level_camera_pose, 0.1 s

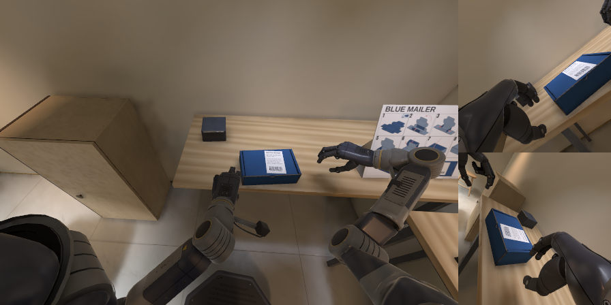R 358 505 384, -33 91 26, -73 -42 54, 39, tips 15 20 124, 24 74 126, 7 74 125, -10 40 66, -21 39 60. L 15 509 296, 8 87 49, -14 50 -86, 44, tips 15 -18 124, 24 -76 125, 6 -77 126, -10 -41 66, -21 -39 60. Base. Camera 630, 0 75 66, 100 0 0
R590626346467591526427458554039t500500500i500500500m500500500r500500500l500500500 L504627324508587549486550414044t500500500i500500500m500500500r500500500l500500500 B500500500

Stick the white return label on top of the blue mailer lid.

done
